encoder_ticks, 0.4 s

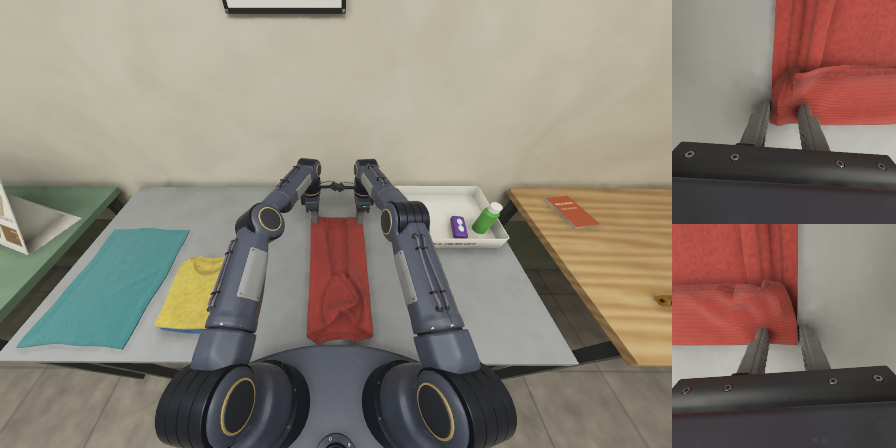R joints -10 83 -12 24 -5 84 -81, 662 -96 16, -13 3 -99, 99 2 -13, 34. L joints -5 85 24 21 -40 88 -72, 663 86 16, -14 -4 -99, -99 -1 14, 31. Torso joints 499. Base. Head 0 50. Camera 52 0 709, 64 0 -77, 0 -100 0
1930,2989,1912,2321,1992,2999,1124,34,1994,3017,2319,2283,1596,3049,1225,31,499,0,0,2048,2049,2617

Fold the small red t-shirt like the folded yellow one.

1926,2976,1912,2354,1993,2985,1126,17,2002,3002,2318,2323,1597,3031,1239,17,499,0,0,2048,2050,2615
